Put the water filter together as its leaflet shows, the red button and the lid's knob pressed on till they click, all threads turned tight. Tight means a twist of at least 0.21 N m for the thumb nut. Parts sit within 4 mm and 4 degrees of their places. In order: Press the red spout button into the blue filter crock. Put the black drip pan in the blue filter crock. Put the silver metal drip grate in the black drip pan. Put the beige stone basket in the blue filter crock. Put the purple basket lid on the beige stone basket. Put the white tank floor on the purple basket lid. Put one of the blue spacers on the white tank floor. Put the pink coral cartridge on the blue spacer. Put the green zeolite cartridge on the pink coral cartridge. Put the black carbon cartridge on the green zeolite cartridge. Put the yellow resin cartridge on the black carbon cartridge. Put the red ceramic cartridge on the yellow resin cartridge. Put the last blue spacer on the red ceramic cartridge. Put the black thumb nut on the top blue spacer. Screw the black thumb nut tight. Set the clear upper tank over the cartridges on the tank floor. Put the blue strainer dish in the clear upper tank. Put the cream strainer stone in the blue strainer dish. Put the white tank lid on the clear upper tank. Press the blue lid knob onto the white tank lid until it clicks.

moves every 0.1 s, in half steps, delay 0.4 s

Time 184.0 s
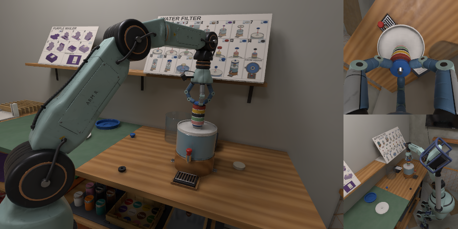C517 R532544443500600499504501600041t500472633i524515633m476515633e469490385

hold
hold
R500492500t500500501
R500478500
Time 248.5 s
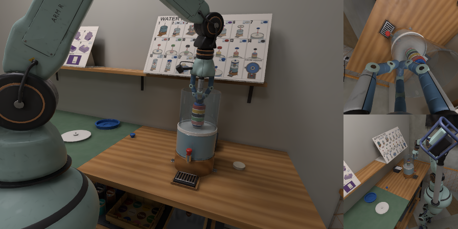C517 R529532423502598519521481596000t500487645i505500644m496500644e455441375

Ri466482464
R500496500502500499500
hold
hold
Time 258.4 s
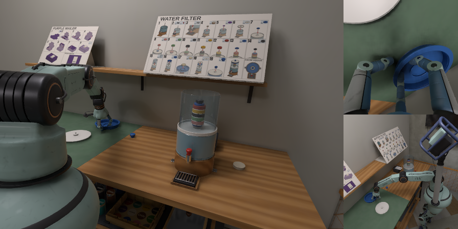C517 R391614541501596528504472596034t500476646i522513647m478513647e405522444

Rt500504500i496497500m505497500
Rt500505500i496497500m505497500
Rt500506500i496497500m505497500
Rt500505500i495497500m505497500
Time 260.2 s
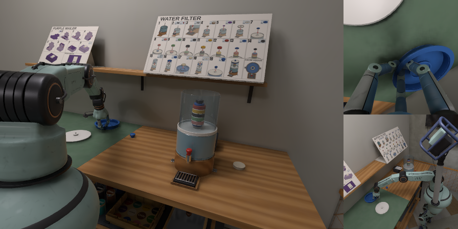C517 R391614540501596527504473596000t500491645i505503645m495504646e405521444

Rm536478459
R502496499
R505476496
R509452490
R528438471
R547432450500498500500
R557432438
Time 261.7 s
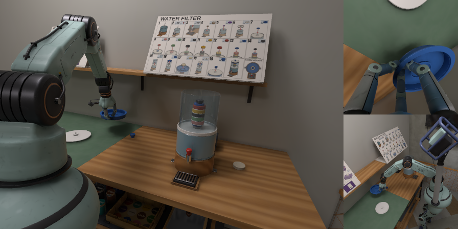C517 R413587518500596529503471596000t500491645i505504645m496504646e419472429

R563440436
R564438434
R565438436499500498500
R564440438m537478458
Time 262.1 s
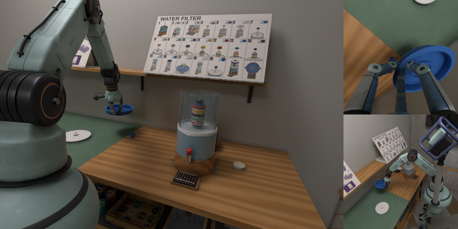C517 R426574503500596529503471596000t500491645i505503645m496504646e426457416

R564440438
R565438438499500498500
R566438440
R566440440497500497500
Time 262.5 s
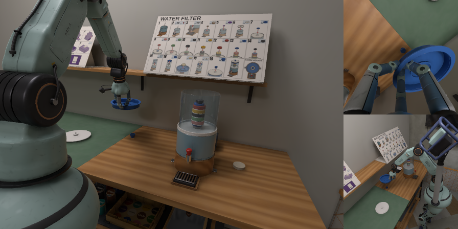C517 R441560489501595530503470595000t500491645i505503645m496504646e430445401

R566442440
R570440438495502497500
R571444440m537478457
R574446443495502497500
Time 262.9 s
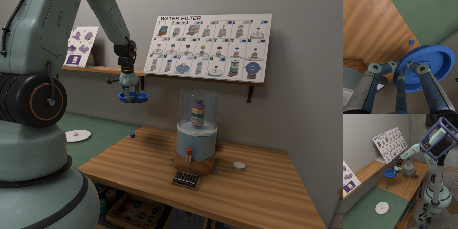C517 R455547475502595530502470595000t500491645i505503645m496504646e432438386

R576448443493502498500
R578450444493500498500
R583452445493500498500
R585458446491502499500
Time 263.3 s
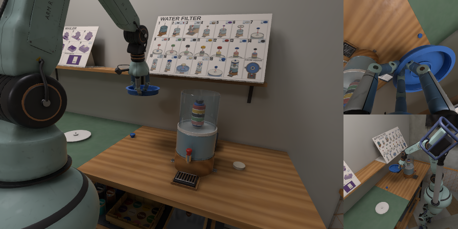C517 R470535461503596527503473596000t500491645i505503645m496504646e432434375

R586462450492502501500
R591466452492500501500t500529480
R596470453490500501500m537477457
R598474454488500502500
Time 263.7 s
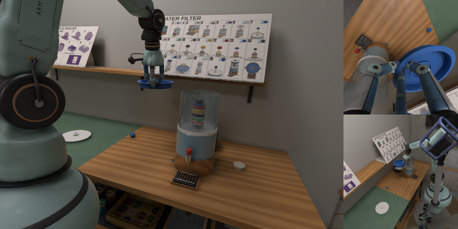C517 R487524448504597523503477597000t500491645i505503645m496504646e433434371

R599478456488500502500
R599484456490500501500
R594492460490500501500m537478456
R578504467490500501500
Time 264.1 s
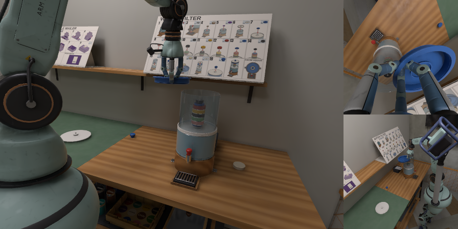C517 R507517436503599516504484599000t500490645i505503645m496504646e442436373

R552516480494500502500
R525512492
hold
hold
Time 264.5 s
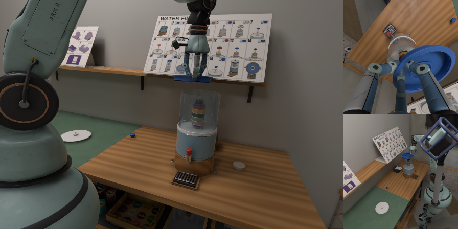C517 R528514427501600508504492600000t500490645i505503645m496504645e455441378

R500498500
hold
hold
hold
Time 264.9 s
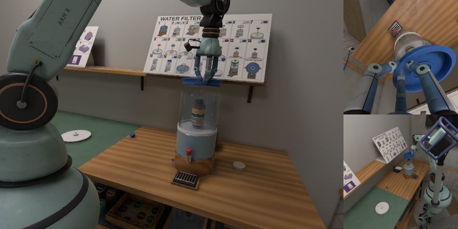C517 R532516425500600506504494600000t500490645i505503645m496504645e458443378

R499516498502500499500t500528480
R501530497
R501532497502500499500
R500528500
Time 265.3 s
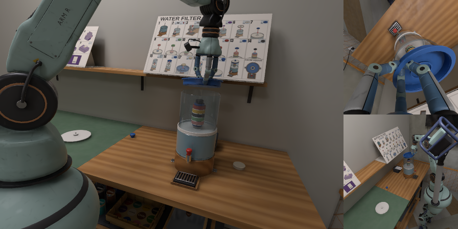C517 R533516425500600506504494600000t500490645i505503645m496504645e458443378

R500524500504500499500
R500520500506500498500m537477455
R499518498508500499500
R499514498508500499500
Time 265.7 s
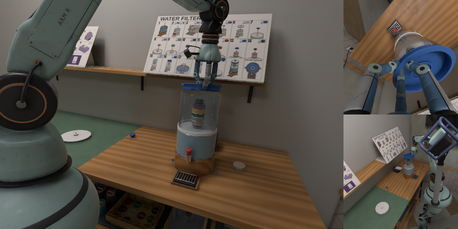C517 R533523424500600507504493600000t500490645i505503645m496504645e459443378

hold
hold
R500502500
hold
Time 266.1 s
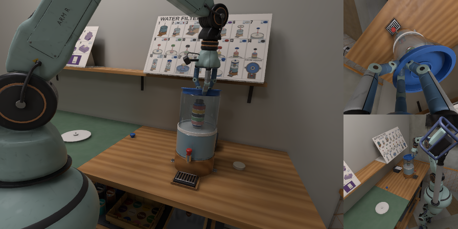C517 R533527424501599512504488599000t500490645i505503645m496503645e458443377

Rt500528481
hold
R500500500
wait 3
Rt500524484i468482469m534479463
Rt500511494i485491489m517490487
Rt500499500i501500500m499500500
Rt500497500i503501500m497501500
Rt500496500i505502500m495502500
Rt500485500i515507500m485507500
Rt500483500i515507500m483508500
Rt500484500i511506501m488506501
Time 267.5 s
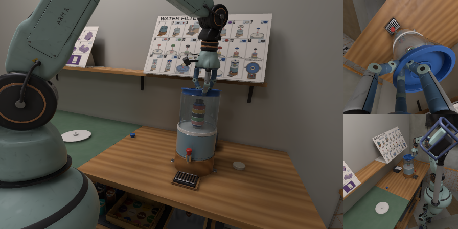C517 R533527424501599512504488599002t500489646i506505646m494505646e458443377

Rt500497501
Rt500504501
hold
Ri499500500m501500500
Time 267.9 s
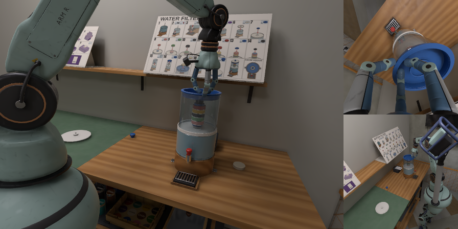C517 R533527424501599512504488599032t500473646i519511646m480511646e458443377

hold
hold
hold
hold
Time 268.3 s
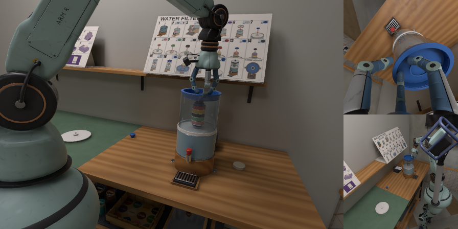C517 R533527424501599512504488599035t500475647i522512647m478513647e458443377

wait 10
R500476500t500491500i508505500m492504500
R503452497501498502500t500479500i519511500m482510500
R511454488503488503500t500478500i520512500m480511500
R523474475505474503500
R543506460511458502500
R559538448516446503500
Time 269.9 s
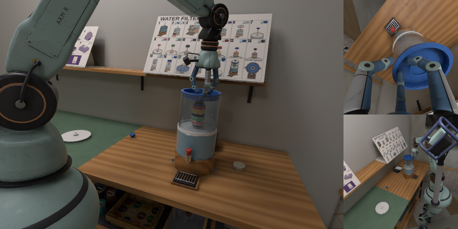C517 R533523424501599512504488599043t500470647i525514647m475514647e457442377

R567564456518450498500
R568578475518462492500
R563586498517474488500
R558592516516484484500
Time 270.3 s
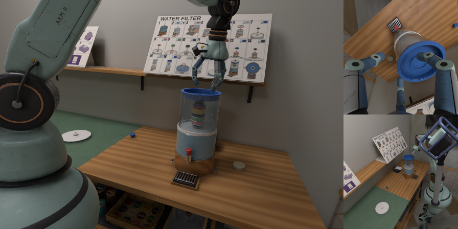C517 R540521418495598518479481596081t500451647i542525647m458524647e465445374

R556590529513492483500
R552590535509494484500
R550590542508494485500
R549590545508496485500
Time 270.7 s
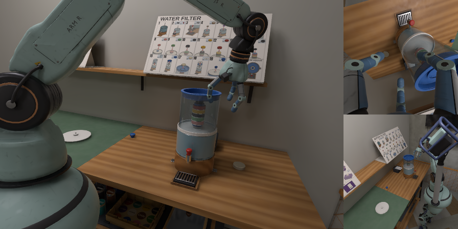C517 R554538414495596529454472584082t500451647i542525647m458524647e479454374

R550590547508496485500
R548588549508496485500
R546586550506498485500
R545588552506498487500
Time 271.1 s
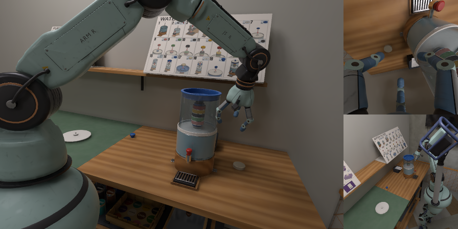C517 R566557422503593536446471579082t500451647i542525647m458524647e489466378

R546588554506498487500
R545588552506498487500
R543590551509498489500
R539588546507498489500
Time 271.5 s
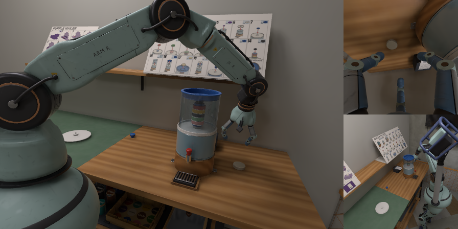C517 R577577432510591540441473576082t500451647i542525647m458524647e498483383

R527578535506500492500
R514558523
R506532511
R501510504501500497500
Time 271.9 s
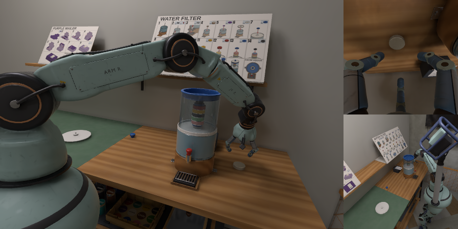C517 R587596443516588544437475573082t500451647i542525647m458524647e505505388

R501500502
hold
hold
hold
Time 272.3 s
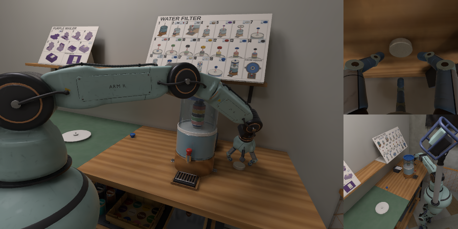C517 R590607447518587546436475573082t500451647i542525647m458524647e506514389

R500514500t500505500i496497500m504498500
R498526501
R499530503502502499500t500501500i499499500m502499500
R501522502t500508498i490494498m511494498
R500514500500500500500t500501500i499500500m501500500
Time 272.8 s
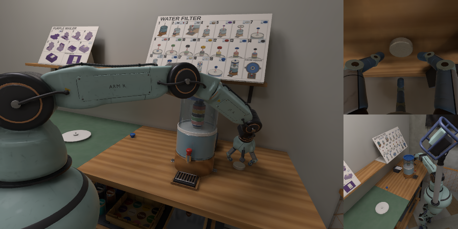C517 R590607447519587546436475573082t500451647i542525647m458524647e506515389

Rt500507499i492495499m508495499
Rt500498501i503502501m497502501
Rt500497500
hold
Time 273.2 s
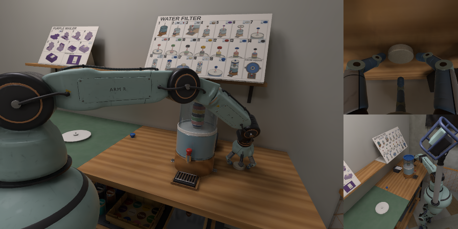C517 R590613447519586547436475573067t500458646i536521646m465520646e506519389

Rt500497500
Rt500505501i495497500m506497500
Rt500511501i490494500m510494500
Rt500512500i490494500
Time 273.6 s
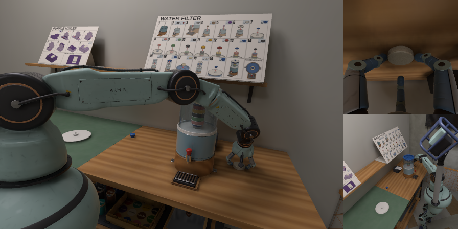C517 R590613447519587546436475573070t500457646i538522647m463521647e506519389

Rt500503499i496497499m504498499
Rt500507497i489490495m508495496
Rt500513495i482485492m514492493
Rm513492494
Rt500519495i483484493m511493496
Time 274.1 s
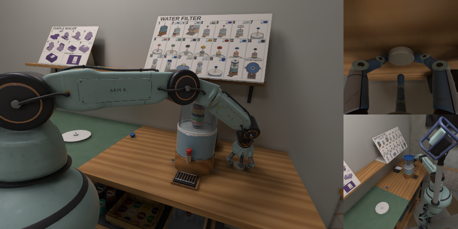C517 R590613447519587546436475573057t500463648i533522648m472517647e506519389

Rt500518495i485482494m506497499
Ri486480494m503499500
Rt500516495
R500496500i487478493
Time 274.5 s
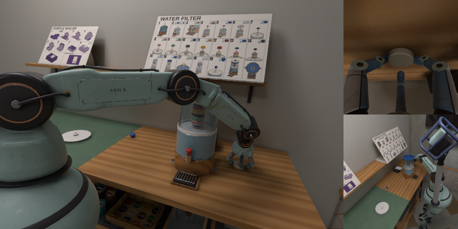C517 R590613447519587546436475573045t500463646i528522645m484509641e506519389

R499474498
R497448497i487477493
R492422494499496503500
R486408490499494504500
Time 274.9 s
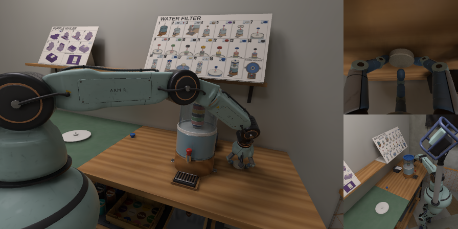C517 R590613447519587547436475573042t500464646i528523646m488507640e506519389

R483400487499492504500i487477493
R480398486499492504500
R480400484497492505500
R480400484497494505500
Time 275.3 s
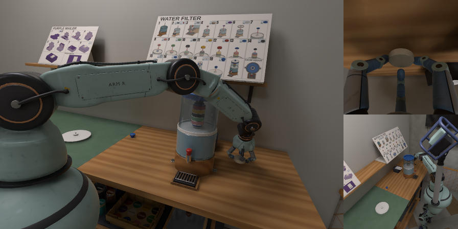C517 R589600446517587547435474572042t500463646i528522646m488507640e505505388

R477404482499494504500i487477492
R475400481499494504500
R473402477
R473404477
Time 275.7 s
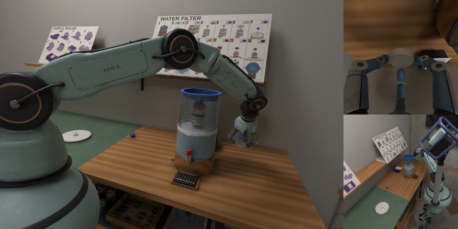C517 R584578443513587547432473569042t500463646i529522646m488507640e500488385

R471404476
R468404475498498501500
R468406475i487477492
R466406476499500503500
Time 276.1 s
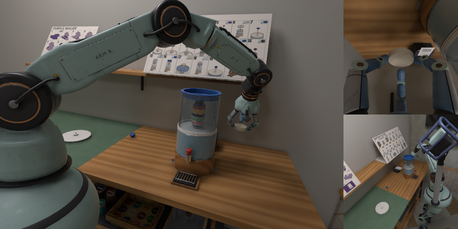C517 R578556438510588547431472567042t500463646i530521646m488507640e493473381

R461412479
R455418486
R440440497501500497500
R430468511504500492500
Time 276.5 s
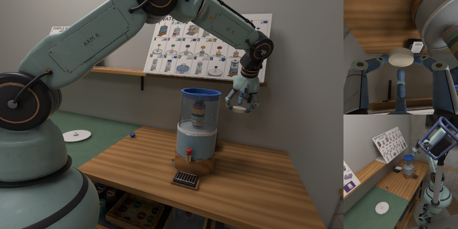C517 R571535432510588546431473567043t500463646i531521646m488507640e483460377

R437490519501500491500
R452504521501502496500
R475506513
R493502504500500500500
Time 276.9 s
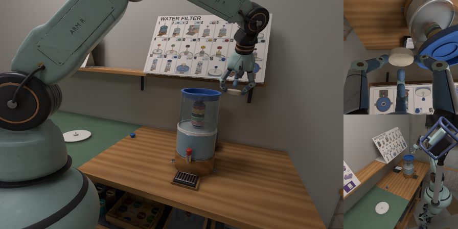C517 R560520431512587547431473567043t500463646i532520646m488507640e470448374

hold
hold
hold
R481502513
